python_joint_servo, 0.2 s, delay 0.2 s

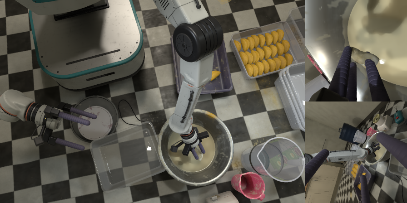R joints 62 67 84 126 106 -12 -19, 540 -49 457, 53 83 -17, 77 -56 -31, 116. L joints 82 16 18 68 22 36 -133, 721 345 101, 59 26 -77, -70 -30 -64, 33. Torso joints 264. Camera 704 123 1193, -25 8 -96, 28 96 0
right.servo_j([1.082, 1.163, 1.471, 2.197, 1.856, -0.218, -0.325])
right.gripper.move(0.116)
left.servo_j([1.440, 0.286, 0.316, 1.181, 0.382, 0.620, -2.323])
left.gripper.move(0.033)
torso.move(0.264)

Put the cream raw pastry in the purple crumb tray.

right.servo_j([1.083, 1.164, 1.472, 2.198, 1.857, -0.217, -0.326])
left.servo_j([1.587, 0.357, 0.300, 1.423, 0.254, 0.724, -2.305])
left.gripper.move(0.032)
